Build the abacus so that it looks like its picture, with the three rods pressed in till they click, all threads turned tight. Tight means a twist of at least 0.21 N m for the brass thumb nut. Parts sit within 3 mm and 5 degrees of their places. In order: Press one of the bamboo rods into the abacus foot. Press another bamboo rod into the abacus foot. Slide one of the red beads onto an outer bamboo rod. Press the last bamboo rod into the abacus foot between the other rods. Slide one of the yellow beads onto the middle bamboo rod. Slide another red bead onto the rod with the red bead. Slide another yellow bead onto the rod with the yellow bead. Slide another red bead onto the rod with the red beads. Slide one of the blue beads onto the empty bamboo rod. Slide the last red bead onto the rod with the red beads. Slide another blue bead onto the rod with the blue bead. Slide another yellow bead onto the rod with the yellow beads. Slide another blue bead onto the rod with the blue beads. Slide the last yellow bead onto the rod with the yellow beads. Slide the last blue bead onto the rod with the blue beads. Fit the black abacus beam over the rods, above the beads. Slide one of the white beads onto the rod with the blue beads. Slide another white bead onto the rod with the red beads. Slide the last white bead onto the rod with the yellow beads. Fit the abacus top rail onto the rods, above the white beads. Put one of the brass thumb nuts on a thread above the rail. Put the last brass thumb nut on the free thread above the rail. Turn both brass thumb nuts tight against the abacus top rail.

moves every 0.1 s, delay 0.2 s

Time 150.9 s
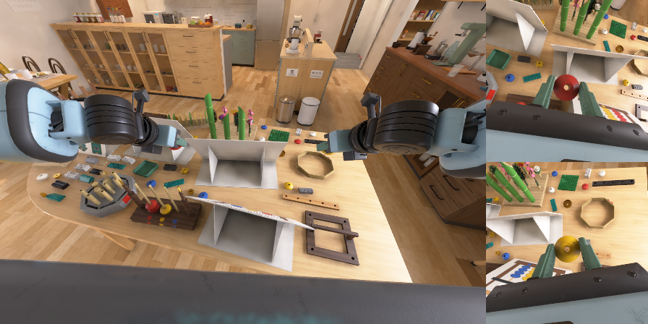C544 R565577347494574566600500510041e634528271 L451577352512574566598501481042e375528283 E503545

B490528499
B489530499
B489532499
B488534500
B487536500
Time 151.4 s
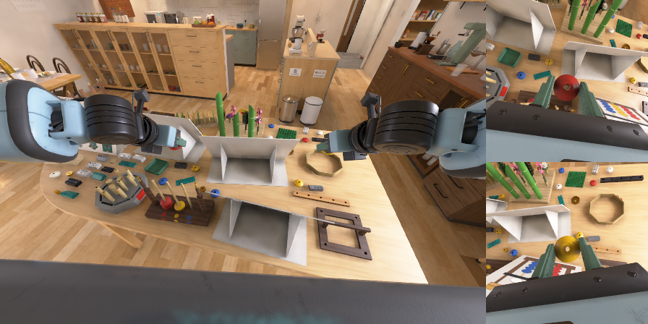C544 R565577347494574566600500510041e632528270 L451577352512574566598501481042e373528282 E503545

B487537499
B487538499
B486539499
B486540499
B486539499
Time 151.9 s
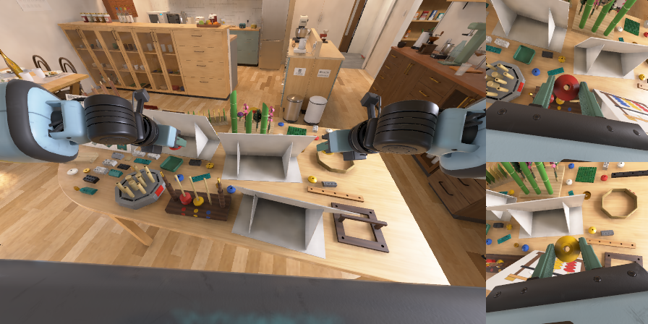C544 R565576347494574567600500510041e634528271 L451577352512574566598501481042e375528283 E503545

B486540500
B486540500
B486539499
B486538499
B486537499
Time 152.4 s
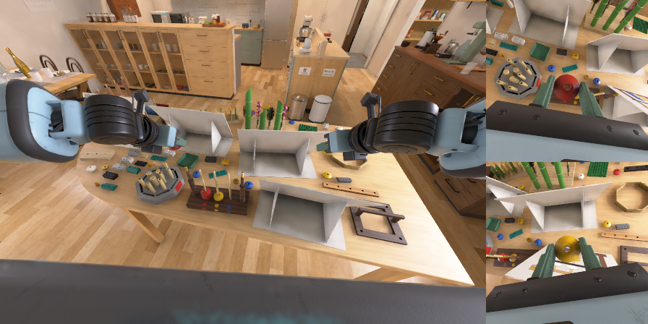C544 R565577347494574566600500510041e634528271 L451577352512574566598501481042e375528283 E503545

B487536500
B488534500
B489532499
B490530499
B490528499
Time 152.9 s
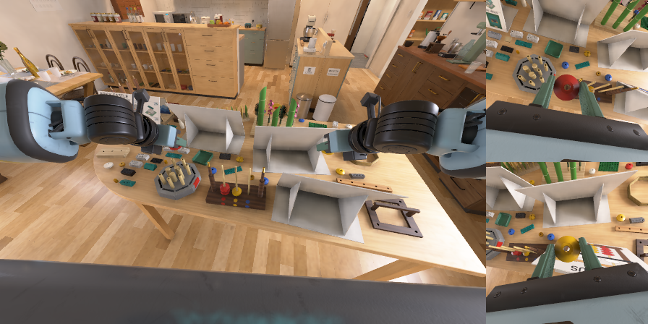C544 R565576347494574567600500510041e634528271 L451577352512574566598501481042e375528283 E503545

B491525500
B492523500
B493520500
B493518499
B494514500
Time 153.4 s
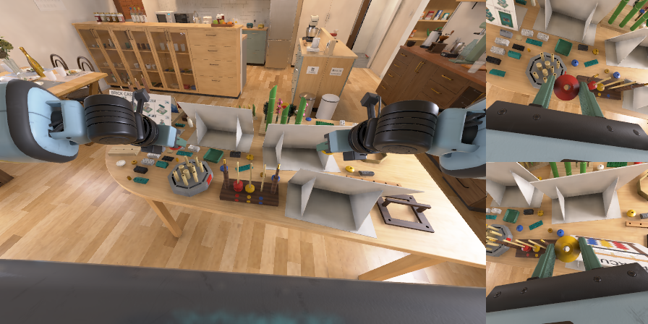C544 R565576347494574567600500510041e634528271 L451577352512574566598501481042e375528283 E503545

B496511500
B498508500
B499505500
hold
hold
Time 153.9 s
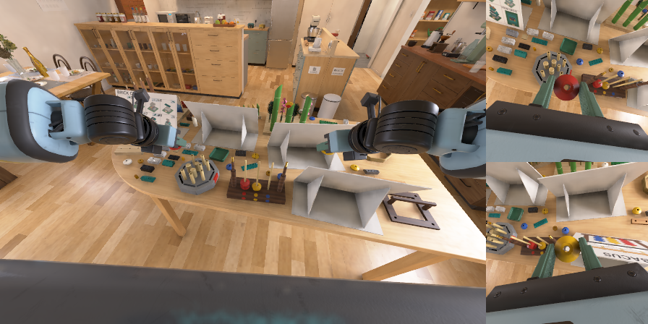C544 R565576347494574567600500510041e634528271 L451577352512574566598501481042e375528283 E503545

hold
hold
hold
R482512506498502500500
R465525511497505500500
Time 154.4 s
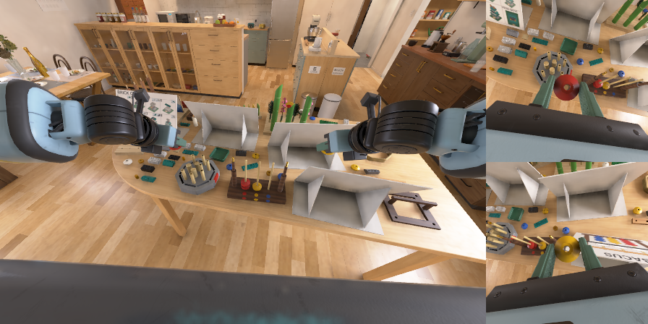C544 R565577347494574566600500510041e634528271 L451577352512574566598501481042e375528283 E503545

R456531514496506500500
R456529514496506500500
R457528513496506500500
R458529512496506501500e454510535
R458529512496506501500e453512530
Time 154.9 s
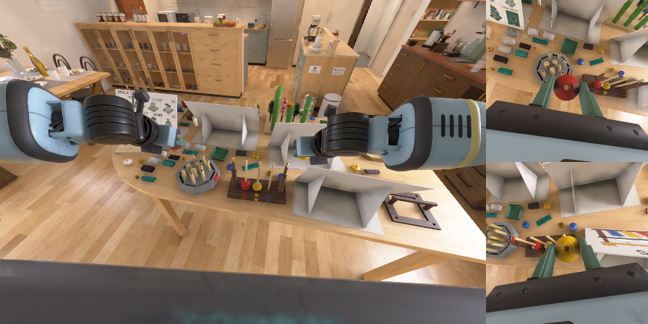C544 R549588352499578562600500501041e618530289 L451577352512574566598501481042e375528283 E503545

R457529513496506500500e452515526
R457529513496505500500e450517523
R460528511496505500500
R475517507
hold
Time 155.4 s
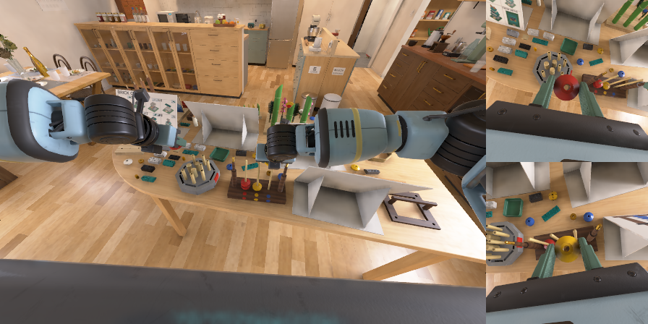C544 R526604359506583556600500490041e592537305 L451577352512574566598501481042e375528283 E503545

hold
hold
hold
hold
R500501517
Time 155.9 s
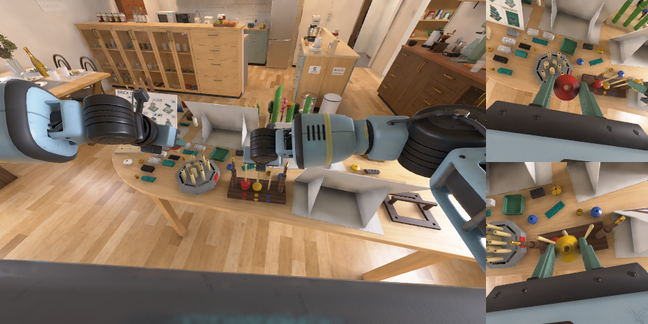C544 R519608361507584554599500488041e585540307 L451577352512574566598501481042e375528283 E503545

R501504531
R501511524
R500520509
R500533501
R500546500
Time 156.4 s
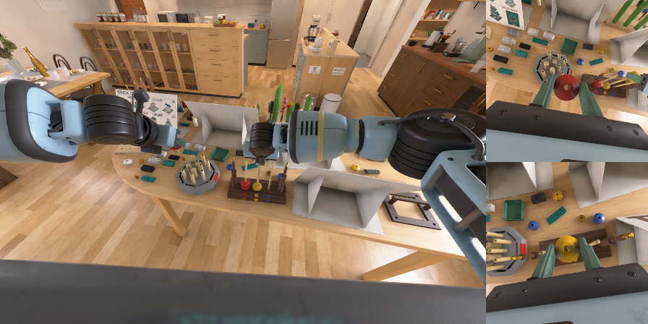C544 R520610370507584554599500488041e582542308 L451577352512574566598501481042e375528283 E503545

R500554500
R499554500e488530498
R499550500e488527497
R499541500500500501510e489524496
R500525500
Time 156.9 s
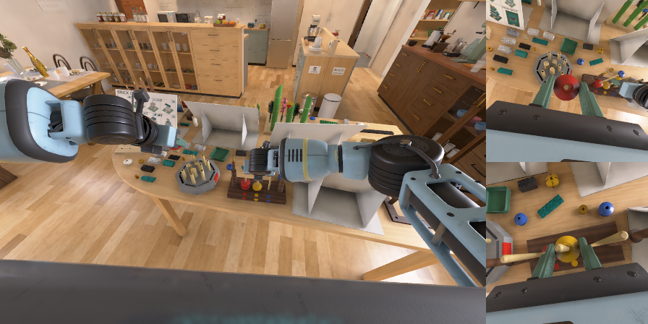C544 R520634370507584554599499488041e577557308 L451577352512574566598501481042e375528283 E503545

R500508500
hold
hold
hold
hold
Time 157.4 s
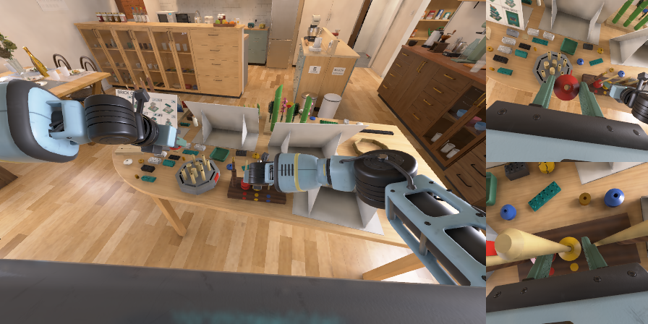C544 R520646370507584554599500488051e575564307 L451577353512574566598501481042e375528283 E503545

R499482489
R499463478
R501453477501500500500
R504454481501499499508 L503502500
R508453488502497499500 L517510503498499500500
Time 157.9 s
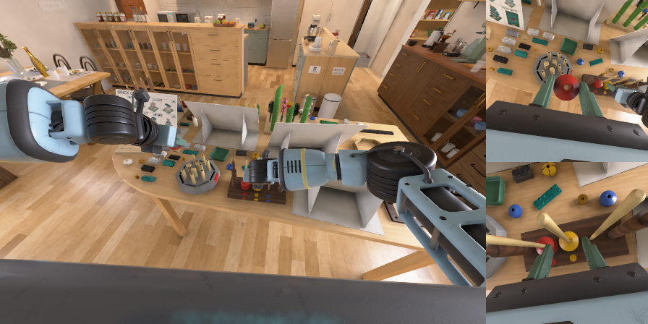C544 R519638366506584554599500488051e579559307 L451577352512574566598501481042e375528283 E503545

R512451493502496500500e524466496 L533519506497499501500
R515450496502497500500 L543523508497499501500
R516450497503497500500 L543523508497499501500
R516452495503496499500 L542523507497498500500
R518455494502496499500 L541523506497498500500
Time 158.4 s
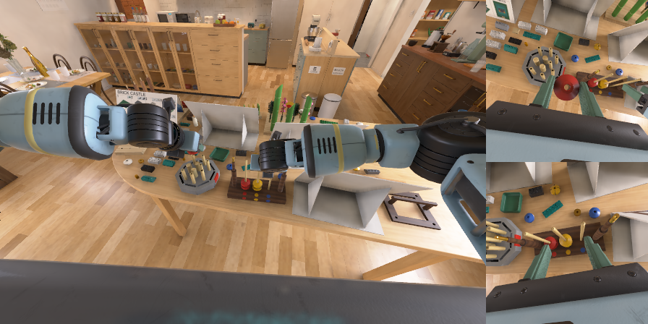C544 R525610359504581558600501493059e590542306 L465585355511577563598501482042e385528294 E503545

R524460493502496500500 L541523507497499500500
R530465492503496500500 L542523507497499500500e543509522
R536472489503496500500 L543524507496499500500e545510519
R541478487503497500500 L543523507497499501500e545512516
R544481487503497500500 L542523507497499500500e545514513
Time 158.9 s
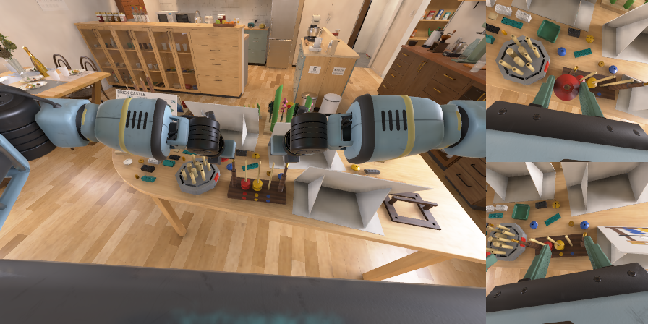C544 R537588355499578562600500501059e607530297 L488598359509581558599500485042e408533308 E503545

R546484486502496499500 L539522506497499500500
R546483486502496499500 L524513504
R543483487503497500500e534500456
R526490491502498500500
R508497497
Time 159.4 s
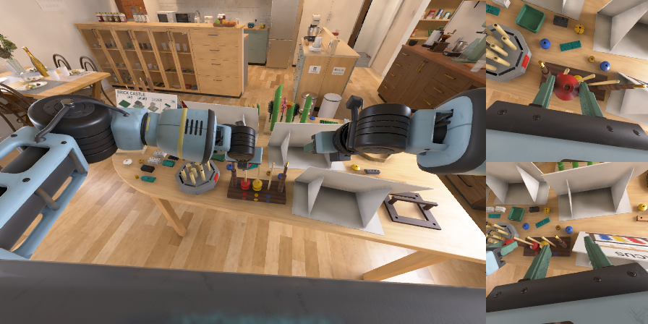C544 R561578347495575566600500507059e629528277 L506608361507584554599500487042e429540315 E503545

hold
L500501501
hold
hold
R501499499 L501499499
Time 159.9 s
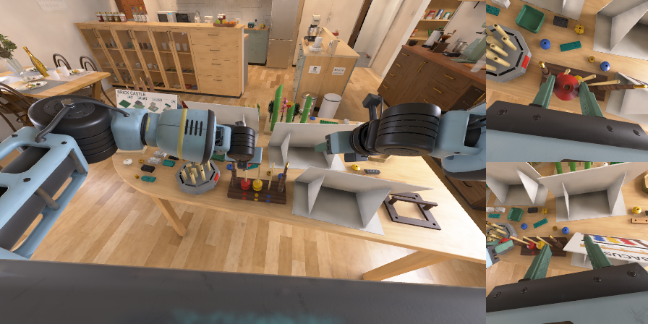C544 R566577346494574567600500509059e634528270 L506608362507584554599500487042e429540315 E503545

hold
L501499500
hold
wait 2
L501502518
L501505532
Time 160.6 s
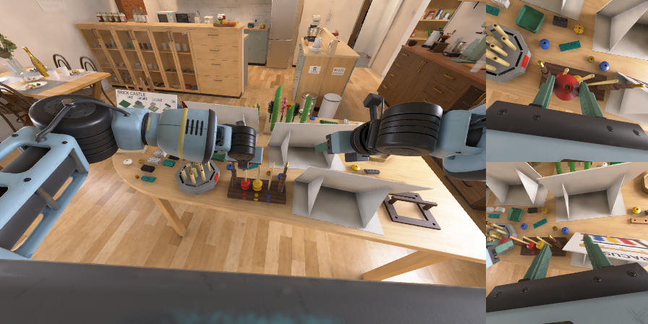C544 R566576346494574567600500509059e635528270 L506607361507584554599500487042e429540315 E503545

L501511524
L501518509
L500532501
L499545499
L500553499
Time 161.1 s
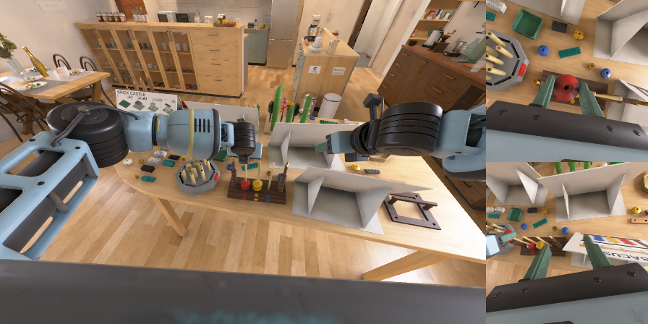C544 R566577346494574567600500509059e634528270 L507612371507584554599500487042e433544315 E503545

L501552500
L500548500e512527496
L499539500500500500510e510521496
L500523499
hold
